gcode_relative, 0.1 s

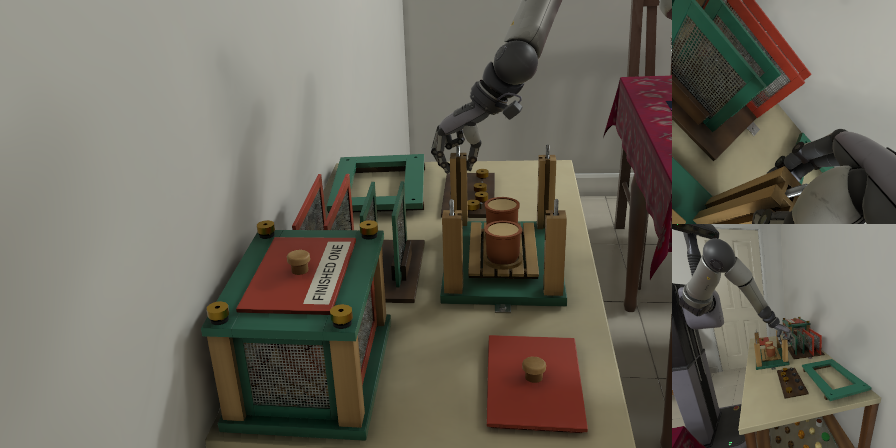R 465 -160 135, 0 0 -100, 100 -3 0, 22, tips 11 21 104, 20 55 105, 6 55 105, -8 36 47. Base. Camera 395 1116 661, 20 -87 -44, -98 -18 -9

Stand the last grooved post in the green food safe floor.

G91 G1 X0.0 Y0.1 Z-1.4 A0.0 B0.0 C0.0 S6.7
